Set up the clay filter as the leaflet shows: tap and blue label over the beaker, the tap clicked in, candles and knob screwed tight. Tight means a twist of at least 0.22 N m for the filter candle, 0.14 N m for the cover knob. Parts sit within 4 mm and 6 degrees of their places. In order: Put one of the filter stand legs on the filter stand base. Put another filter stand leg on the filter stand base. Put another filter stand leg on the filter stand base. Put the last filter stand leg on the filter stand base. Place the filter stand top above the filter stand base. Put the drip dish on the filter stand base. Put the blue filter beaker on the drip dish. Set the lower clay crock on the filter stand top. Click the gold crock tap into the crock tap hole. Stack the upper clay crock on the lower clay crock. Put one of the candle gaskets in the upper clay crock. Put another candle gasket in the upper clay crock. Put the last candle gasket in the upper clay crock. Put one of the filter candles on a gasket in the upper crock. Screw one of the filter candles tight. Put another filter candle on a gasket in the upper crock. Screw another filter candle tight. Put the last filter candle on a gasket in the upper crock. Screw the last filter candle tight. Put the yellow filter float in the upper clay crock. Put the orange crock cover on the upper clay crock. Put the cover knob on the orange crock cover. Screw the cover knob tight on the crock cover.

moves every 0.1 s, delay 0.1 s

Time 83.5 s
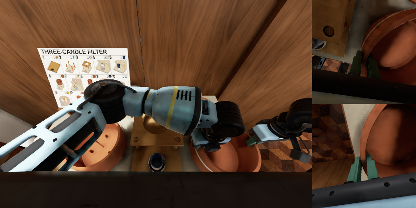C551 R604612285499600500400499493013e650544224 L548612282500600500600500506013e472554295 E500551

hold
R500499500 L500499500
R500493500 L500493500
R500485501 L500484501
R500471505 L500470502
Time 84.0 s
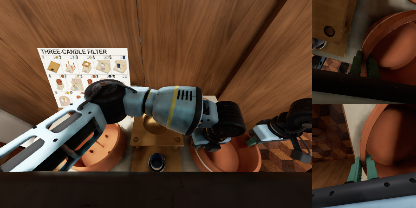C551 R604611284500600499400500492012e650544223 L548612282499600500600501507013e472554294 E500551

R500460508 L500460503
R500454510 L500450506e499474502
R500451513 L499447508e498471502
R497452514502503499500 L497449509e496473502
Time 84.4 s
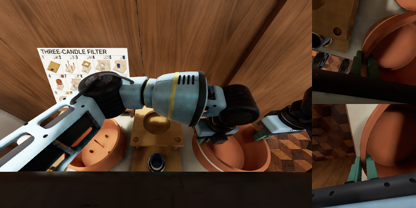C551 R604595287499600498400499492012e650543226 L548595286498600500600502508012e472544295 E500551

R492456514 L492454509e491478503
R483460514e494496529 L482458510e480476506
R473467514e492495535 L473464509e472471507
R464475512 L464472508e464477508
